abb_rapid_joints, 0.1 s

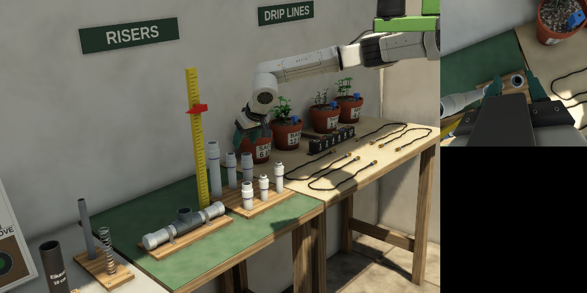R joints 56 80 -98 76 -127 60 -121, 963 -198 157, 50 -25 -83, -45 -90 0, 54. Torso joints 489. Base. Camera 276 982 619, 52 -79 -33, -85 -53 -8
MoveAbsJ [55.7,79.6,-98.0,76.3,-127.3,59.6,-121.1], vmax, fine, tool0;
g_MoveTo 54.0;
Set_torso [488.8];
Set_base [0.0,0.0,0.0];

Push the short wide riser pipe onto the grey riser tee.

MoveAbsJ [55.0,78.1,-98.6,73.1,-127.9,56.9,-122.3], vmax, fine, tool0;
